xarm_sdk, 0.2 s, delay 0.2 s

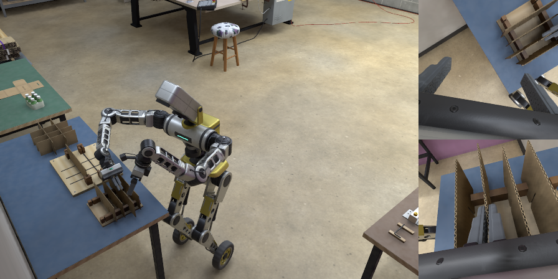R 482 -127 101, 21 77 -60, 97 -26 0, 5. L 561 98 312, 26 -31 -92, -85 -52 -6, 110. Base. Camera 1330 1105 1422, -65 -49 -58, -60 80 -1
right.set_servo_cartesian([482.1, -126.7, 100.6, 179.6, -52.9, 75.4])
right.set_gripper_position(35)
left.set_servo_cartesian([561.2, 98.2, 312.5, -176.0, -23.2, -60.2])
left.set_gripper_position(850)
base.move(0.0, 0.0, 0.0)

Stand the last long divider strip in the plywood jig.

right.set_servo_cartesian([482.1, -126.6, 111.7, 179.6, -52.9, 75.4])
right.set_gripper_position(2)
base.move(0.1, 0.0, 0.0)
